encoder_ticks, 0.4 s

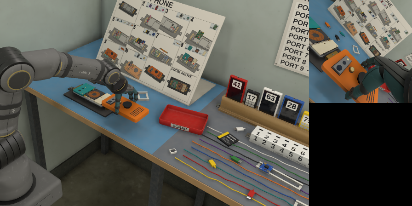R joints 88 12 75 114 -3 27 -15, 491 -90 82, 0 0 -100, 100 0 0, 74, tips 13 -3 105, 18 83 105, 3 84 105. Torso joints 405. Base. Camera -313 -739 804, 69 45 -56, 58 -81 7
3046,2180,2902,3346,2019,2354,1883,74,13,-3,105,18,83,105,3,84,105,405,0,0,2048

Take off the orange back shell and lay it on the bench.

2992,2277,2784,3369,1943,2282,1847,59,14,26,105,17,64,107,3,74,105,405,0,0,2048
